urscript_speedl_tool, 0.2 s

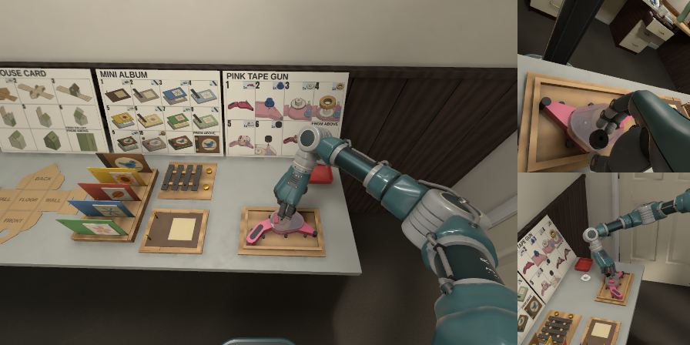R 98 632 354, 0 100 0, -58 0 -82, 32, tips 15 24 124, 23 71 125, 5 70 125, -10 42 59, -22 41 53. Base. Head 0 52. Camera 685, 0 79 61, 100 0 0

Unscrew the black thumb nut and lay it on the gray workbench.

speedl(in_tool([0.007, 0.000, 0.000, 0.01, 0.00, 2.24]), a=5)
rq_move(164)
set_thumb([-0.001, 0.003, 0.005])
set_index([0.002, -0.007, -0.003])
set_middle([0.000, 0.000, 0.000])
set_ring([0.000, -0.003, 0.019])
set_little([-0.001, -0.004, 0.011])
set_base([0.002, 0.001, 0.00])
set_head([0.00, 0.00])
